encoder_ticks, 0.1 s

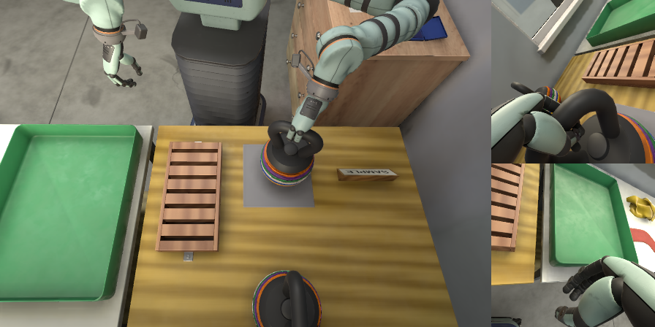R joints 111 67 -83 126 128 -106 151, 418 -134 183, -34 23 -91, 75 -53 -41, 17, tips 13 24 104, 20 54 105, 5 54 105. L joints 55 88 -32 118 98 -74 54, 517 296 180, 0 -2 -100, -96 27 -1, 0, tips 13 -45 99, 19 -44 102, 4 -33 101. Torso joints 179. Base. Camera 855 227 715, -42 -6 -91, -17 98 2
3305,2813,1107,3483,3499,847,3761,17,13,24,104,20,54,105,5,54,105,2672,3047,1680,3393,3159,1203,2667,0,13,-45,99,19,-44,102,4,-33,101,179,0,0,2048

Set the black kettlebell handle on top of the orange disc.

3305,2812,1107,3482,3498,847,3760,17,13,24,104,20,54,105,5,54,105,2658,3048,1685,3399,3139,1223,2666,0,15,-52,96,18,-39,100,4,-32,101,179,0,0,2048
